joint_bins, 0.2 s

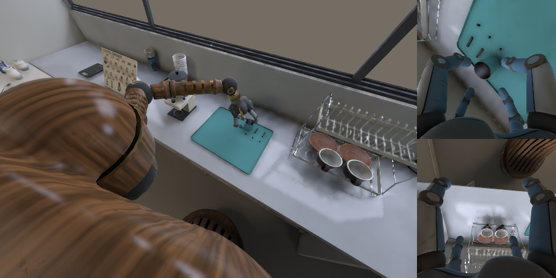R joints 102 98 -61 134 116 -104 -15, 365 -470 1302, 0 0 -100, 61 79 0, 195, tips 0 -110 179, 109 0 179, 0 109 179, -109 0 179. L joints 59 73 -96 106 73 -59 43, 734 198 984, 32 -38 -87, -94 1 -35, 98, tips 0 58 179, 59 0 179, 0 -59 178, -58 0 178. Torso joints 407. Base. Camera 94 40 1641, 47 33 -82, 57 -82 0

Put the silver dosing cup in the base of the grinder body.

128 128 128 128 128 128 128 255 128 128 128 128 128 128 128 128 128 128 128 128 128 125 127 127 126 130 127 127 128 128 128 128 128 128 128 128 128 128 128 128 128 128 128 128
